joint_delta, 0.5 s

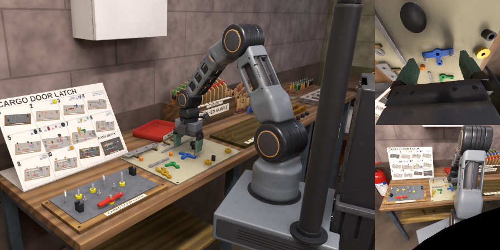R joints 26 27 113 0 40 72, 437 -186 47, 0 0 -100, -99 15 0, 88. Torso joints 510. Base. Camera -83 941 562, 40 -86 -33, -90 -43 3

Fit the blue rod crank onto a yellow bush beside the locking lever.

R500526502500471501500 B500500500
